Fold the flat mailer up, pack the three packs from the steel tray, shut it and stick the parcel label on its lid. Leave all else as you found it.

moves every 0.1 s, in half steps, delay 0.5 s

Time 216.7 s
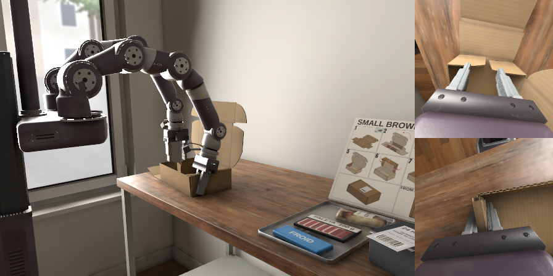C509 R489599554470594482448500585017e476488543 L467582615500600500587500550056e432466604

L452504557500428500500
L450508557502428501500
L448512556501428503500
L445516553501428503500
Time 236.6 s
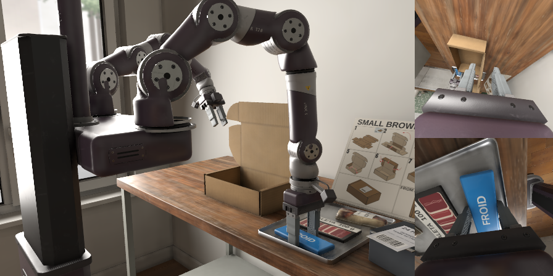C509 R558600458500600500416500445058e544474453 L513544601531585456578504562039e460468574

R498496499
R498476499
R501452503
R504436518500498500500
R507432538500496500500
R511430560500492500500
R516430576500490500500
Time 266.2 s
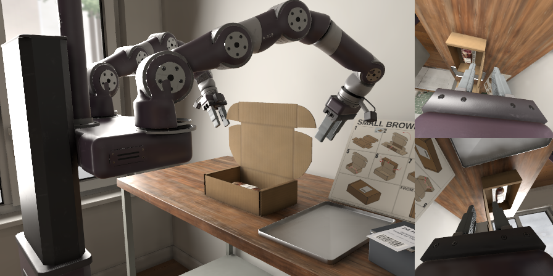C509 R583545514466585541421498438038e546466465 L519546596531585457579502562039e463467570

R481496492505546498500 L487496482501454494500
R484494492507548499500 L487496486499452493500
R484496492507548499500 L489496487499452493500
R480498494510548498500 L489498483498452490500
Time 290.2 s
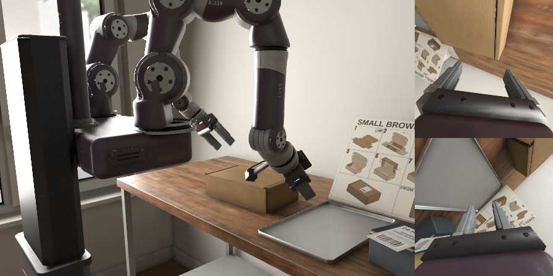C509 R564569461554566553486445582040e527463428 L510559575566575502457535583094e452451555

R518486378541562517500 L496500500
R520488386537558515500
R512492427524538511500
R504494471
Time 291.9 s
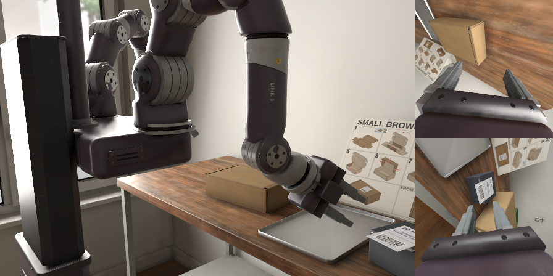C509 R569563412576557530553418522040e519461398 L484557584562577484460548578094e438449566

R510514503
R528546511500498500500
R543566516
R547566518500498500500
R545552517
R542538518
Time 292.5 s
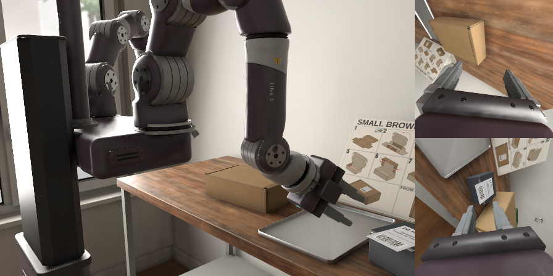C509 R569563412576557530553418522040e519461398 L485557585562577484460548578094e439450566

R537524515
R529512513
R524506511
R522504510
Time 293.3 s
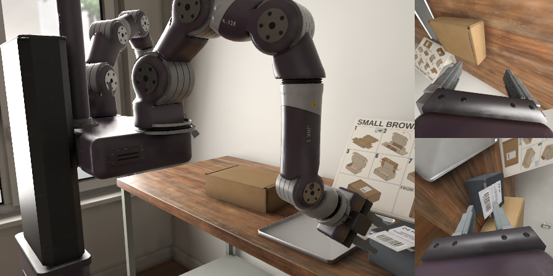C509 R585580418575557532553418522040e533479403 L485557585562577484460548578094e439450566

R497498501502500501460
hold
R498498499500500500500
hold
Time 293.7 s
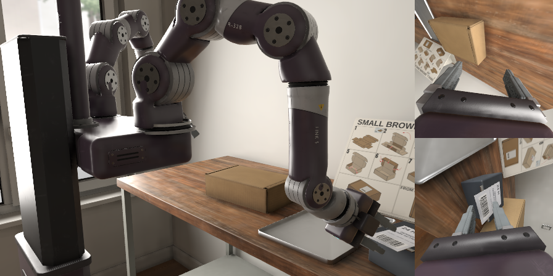C509 R589581420576557532553418522040e535480406 L485557585562577484460548578094e439450566

hold
hold
R496494498 L500498496
R498474499
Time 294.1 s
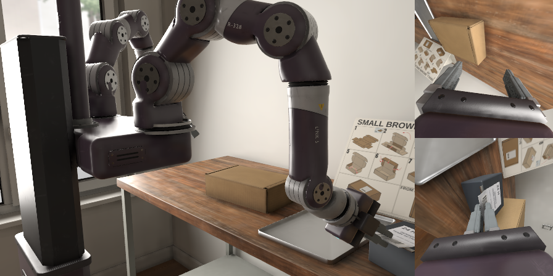C509 R589581420575557532553418522003e535480405 L485557585562577484460548578094e439450566

R498448499
R495430497500500500500
R484422496503500490500
R478426499507498483500
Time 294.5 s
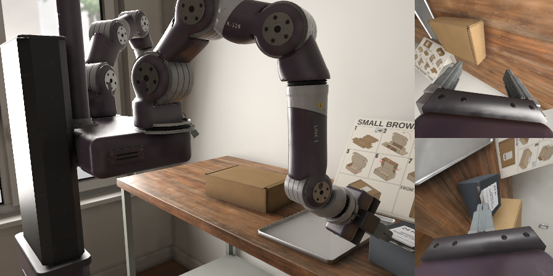C509 R590580420577555532551417522001e535479406 L484557585562577484460548578094e439450566

R484446526507496483500
R496470559507494488500
R507490588505492491500
R512500604504490493500
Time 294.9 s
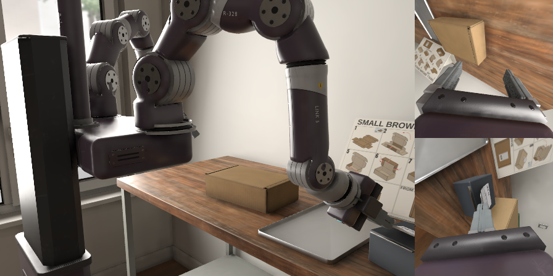C509 R590571420576557532553418522000e533471407 L485557584562577484460548578094e439450566

R508504608503490495500
R503502608502490496500
R499500608502492496500
R495500611504494497500
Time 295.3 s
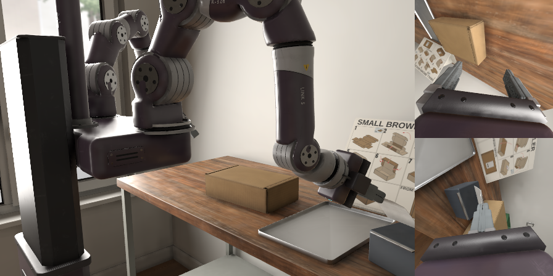C509 R587560425580548536544412519000e530465409 L484557584562577485460548578094e439450566

R493502610504494497500
R492502609502494496500
R490500608501494498500
R485500605501492498500
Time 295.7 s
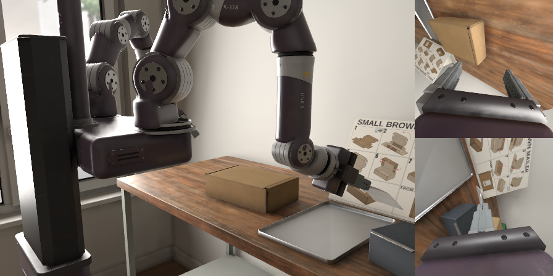C509 R589561447579544542539410520000e535467424 L485557585562577484460548578094e439450566

R473500601502492496500
R460502596502494496500
R448500593501494498500
R439500588501494498500
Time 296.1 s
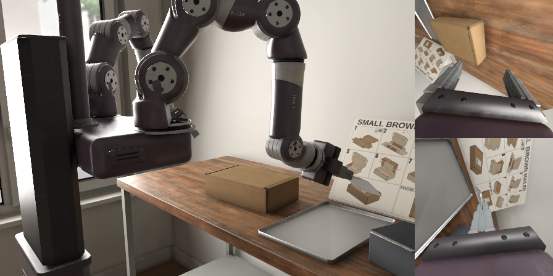C509 R588561470578542546537409520000e536468442 L485557584562577485460548578094e439450566

R436500586503494499500
R434502585504494497500
R433502587502494496500
R432502584501494498500
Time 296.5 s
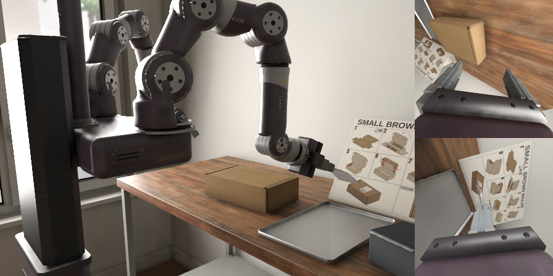C509 R583562492577540549534408521000e532470460 L485557585562577484460548578094e439450566

R427502577501494498500
R420502568501492498500
R411502557502490496500
R405502547504490497500
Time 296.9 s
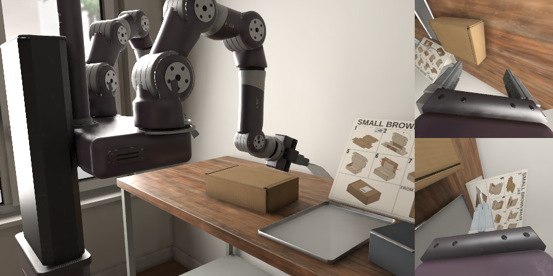C509 R570562510576539553532408521000e522471476 L484557585562577484460548578094e439450566

R400502542504490497500
R407502539502490496500
R439502524
hold
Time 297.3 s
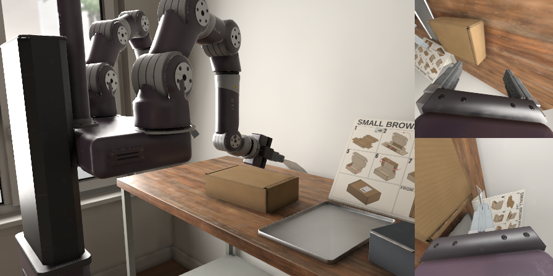C509 R555563527574537556530407522000e509473488 L484557585562577484460548578094e439450566

hold
hold
hold
hold
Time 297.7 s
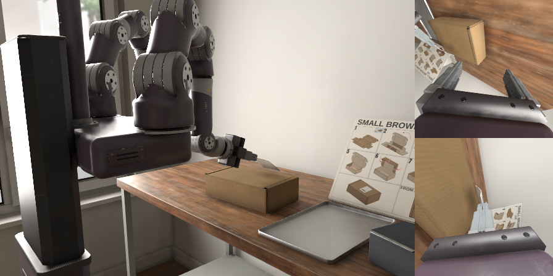C509 R535564537571535561526406523000e492475496 L484557585562577484460548578094e439450566

hold
hold
R500498496
R501498494
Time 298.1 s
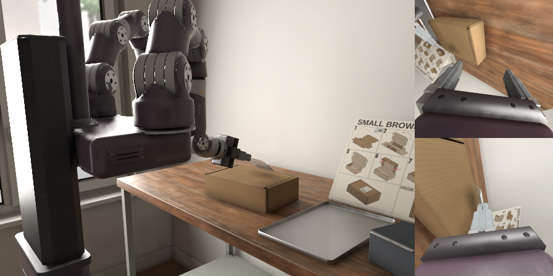C509 R532564538570534562526406523000e490476496 L485557585562577484460548578094e439450566

hold
hold
hold
R495516493502498501500
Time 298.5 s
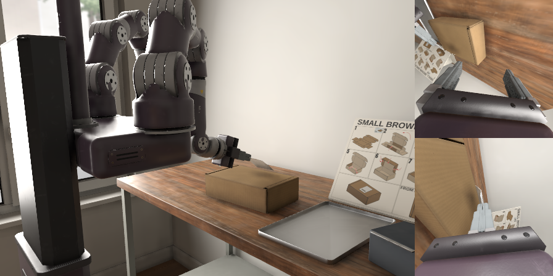C509 R532564538570534562526406523000e490476496 L484557585562577484460548578094e439450566

R490536485502496501500
R488544484500496500500
R488540484500496500500
R489534487
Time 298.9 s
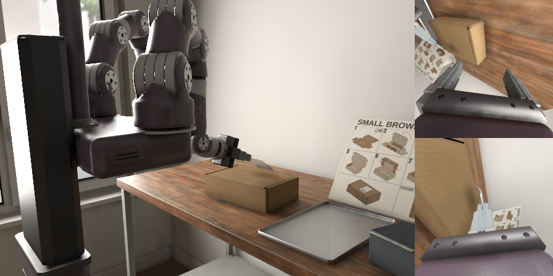C509 R532564537570534562526406523000e490475496 L484557585562577484460548578094e439450566

R492528489
R493524492
R495520493
R497512494
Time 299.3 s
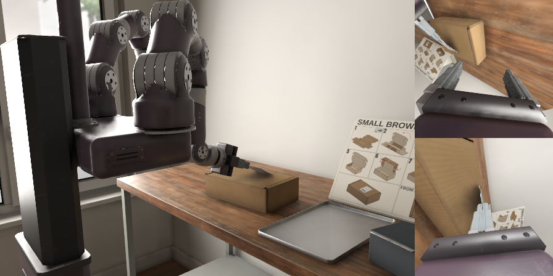C509 R530571536569534564525406523000e490481497 L484557585562577484460548578094e439450566

hold
hold
hold
hold
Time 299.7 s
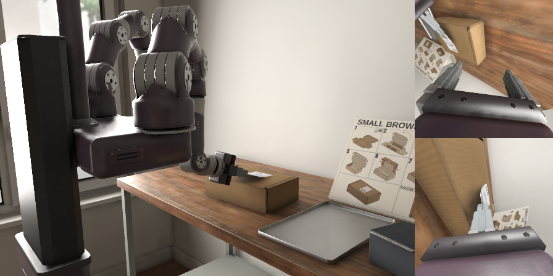C509 R529577534568534564525406523000e490488498 L484557585562577484460548578094e439450566

R498496495500500500512
hold
R497494494
R495494493
R485494485
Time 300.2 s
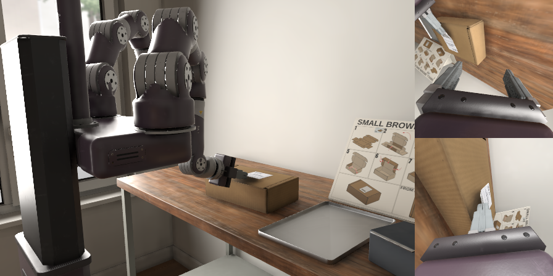C509 R529578534568534564525406523000e489490498 L484557585562577484460548578094e439450566

R478494477499500497488
R474496472498500499500
R475496475495500504500
R489492487487500516500
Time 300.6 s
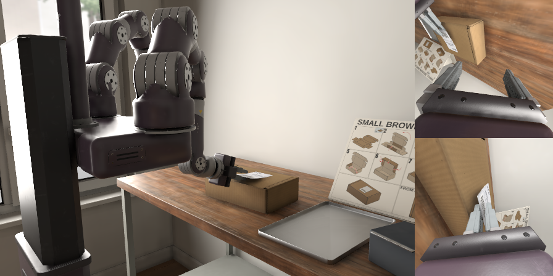C509 R528577533568534564525406523012e489489498 L484557585562577484460548578094e439450566

R501488498477500526500
R507486504471500532500
R511488506468500535500
R519500515467500537500
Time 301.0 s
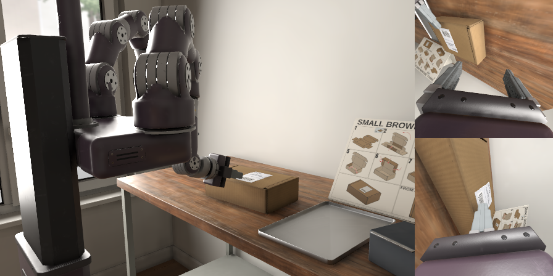C509 R524577529568535564525406525000e485489498 L484557585562577484460548578094e439450566

R530512525467500537500
R531520528469500533500
R526520523473500529500
R514516512483500518500
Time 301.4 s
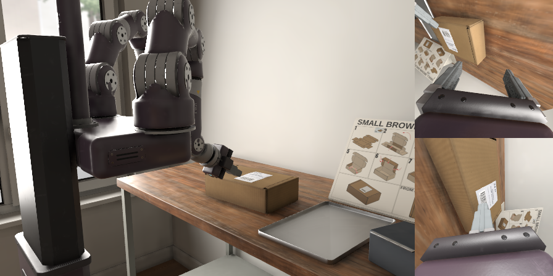C509 R524575529560557557541418539000e488476496 L484557585562577484460548578094e439450566

R504514502
R499514497
R498514495
hold
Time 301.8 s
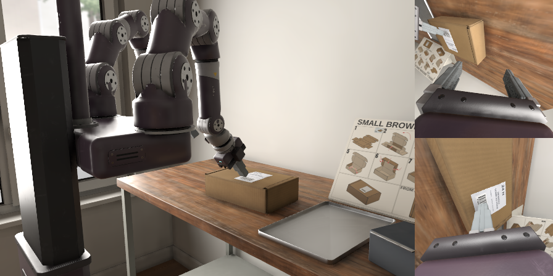C509 R529578534543581540558441556000e498464494 L484557585562577484460548578094e439450566

R500510496
R503496499
R511484506
R530484525
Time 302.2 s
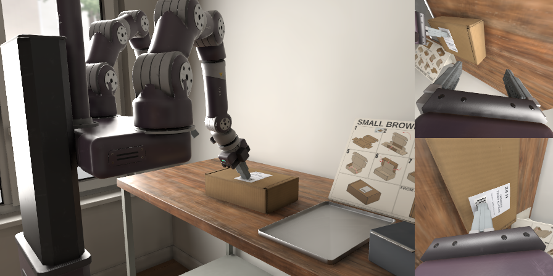C509 R531580536539585537561447558000e501465495 L484557584562577484460548578094e439450566

R542496536
R531506526
R511512508
R501514498
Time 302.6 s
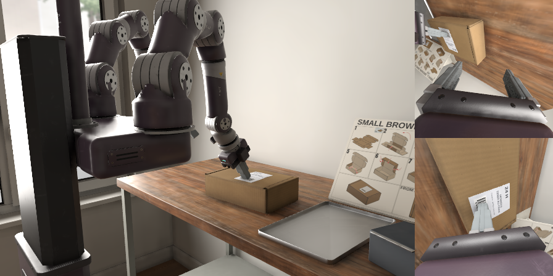C509 R531580536539585536561447559000e501465495 L484557585562577484460548578094e439450566

R497512496
R497512496
R499510497
R502496501
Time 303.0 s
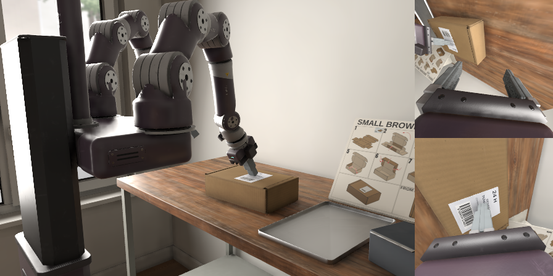C509 R538580542539585536562447559000e505467497 L485557585562577484460548578094e439450566

R510484507
R530484525
R542494536
R531506526
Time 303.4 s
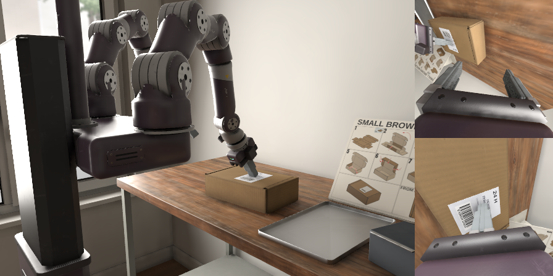C509 R538580542539584537561446558000e505468497 L484557584562577484460548578094e439450566

R513512509
R501512498
R497512496
hold
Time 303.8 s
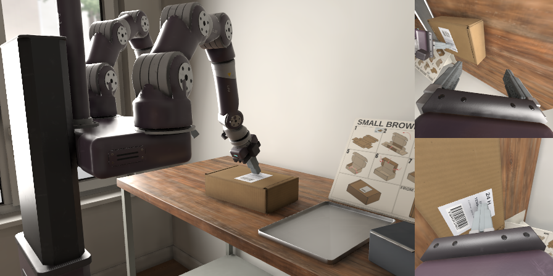C509 R542578546539585536561447559000e506466497 L484557585562577484460548578094e439450566

R497510496
R502498501
R505484503
R505482503
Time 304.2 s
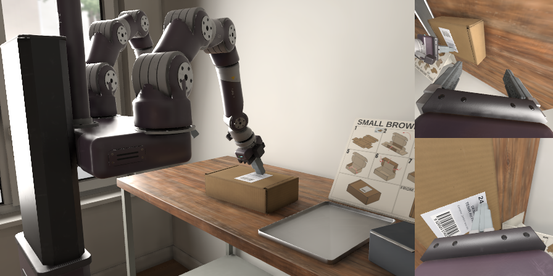C509 R545580549539585536561447558000e509469499 L484557585562577484460548578094e438450566

hold
hold
hold
R487464477504500497540
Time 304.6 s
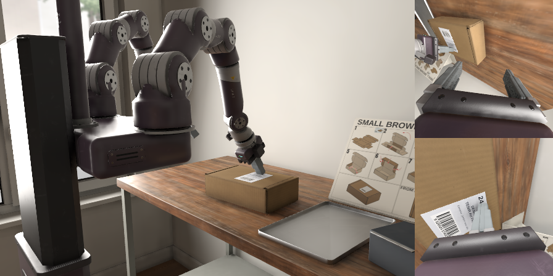C509 R545580549539585536561447558000e509470499 L484557585562577484460548578094e439450566

R482434454507502495540
R498434428507502495540
R524454409505500496540
R541468397504500497540
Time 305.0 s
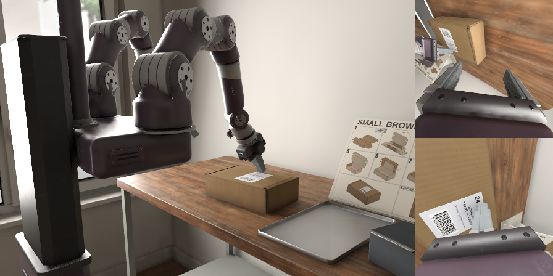C509 R545578549539585536561447558000e509468499 L484557585562577484460548578094e438450566

R549472397502500496514
R549472397503502495500
R546472397503502495500
R544472397505500496500
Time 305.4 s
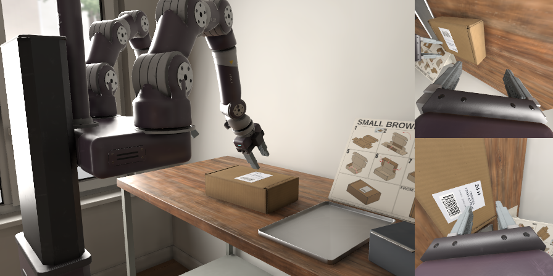C509 R544567539541582539560443556067e506459491 L484557585562577484460548578094e438450566

R547470396505500496500
R547470396503502495500
R546474402502502496500
R530484436
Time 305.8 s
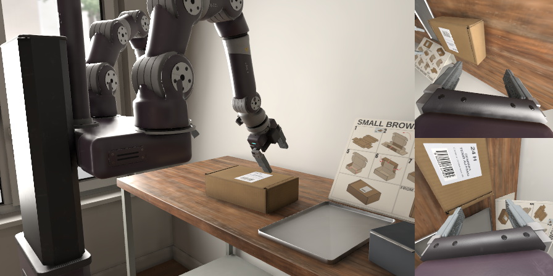C509 R554561519544580542558440554094e511452476 L485557585562577484460548578094e439450566

R512492473
hold
hold
R498498499
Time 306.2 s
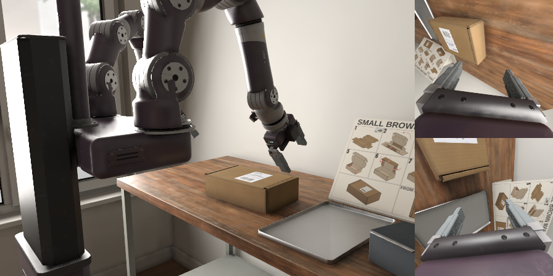C509 R565555496546577544556436552094e516446458 L484557584562577484460548578094e439450566

R499498497501500498500
R499498497
hold
hold
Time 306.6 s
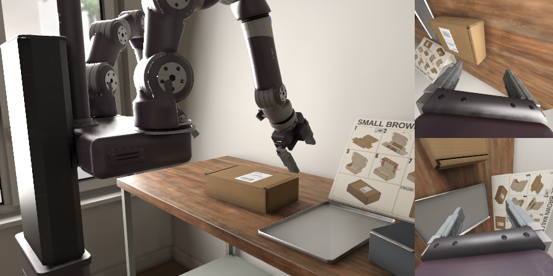C509 R566554493546577544556436552094e517445456 L484557585562577484460548578094e439450566

hold
hold
hold
hold
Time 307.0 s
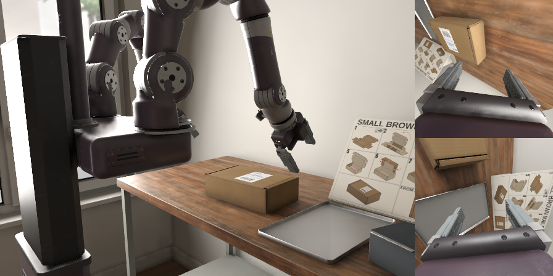C509 R566554493547576544556436552094e517446456 L484557584562577484460548578094e439450566

hold
hold
hold
hold
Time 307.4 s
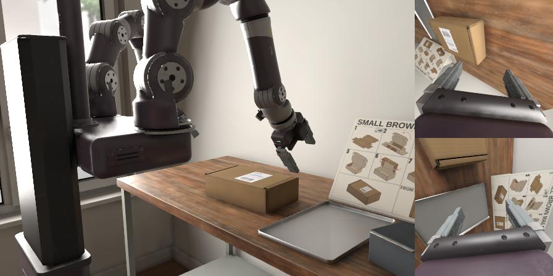C509 R566554493547576544556436552094e517446456 L484557585562577484460548578094e439450566

hold
hold
hold
hold
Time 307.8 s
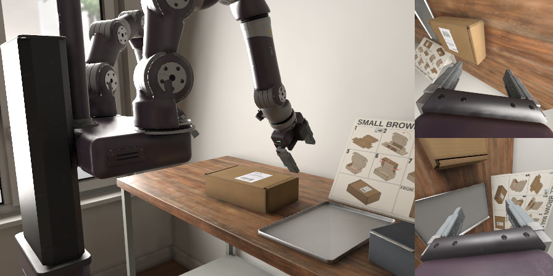C509 R566554493547576544556436552094e517446456 L484557585562577484460548578094e439450566

done
